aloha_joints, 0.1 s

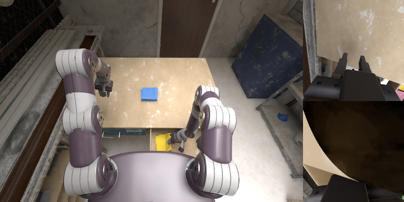R joints 10 70 32 97 114 29 -129, 301 -132 729, -1 45 -89, 0 -89 -45, 9. L joints 7 58 -20 103 155 -36 -166, 530 301 990, 6 26 -96, 1 -96 -26, 35. Torso joints 785. Base. Head 0 55. Camera 16 0 1650, 57 0 -82, 0 -100 0
[0.117, 1.013, -0.344, 1.795, 2.697, -0.630, -2.904, 0.37, 0.176, 1.220, 0.552, 1.691, 1.994, 0.504, -2.250, 0.10, 0.785, 0.000, 0.000, 0.000, -0.001, 0.961]

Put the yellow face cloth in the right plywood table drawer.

[0.117, 1.007, -0.346, 1.796, 2.700, -0.636, -2.908, 0.37, 0.152, 1.238, 0.542, 1.694, 2.099, 0.488, -2.329, 0.06, 0.782, 0.000, 0.000, 0.000, -0.003, 0.961]
